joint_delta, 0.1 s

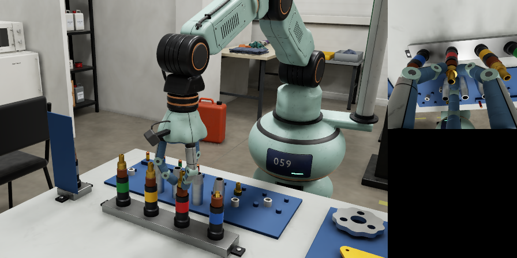R joints 13 43 63 2 66 120, 605 -144 124, 0 0 -100, -69 -72 0, 18, tips 0 -18 146, 12 9 145, -12 12 146. Torso joints 277. Base. Camera 1252 136 469, -88 -35 -32, -37 93 2

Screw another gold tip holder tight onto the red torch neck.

R500498503500500501501t500501500i500501500m499499500 B500500500
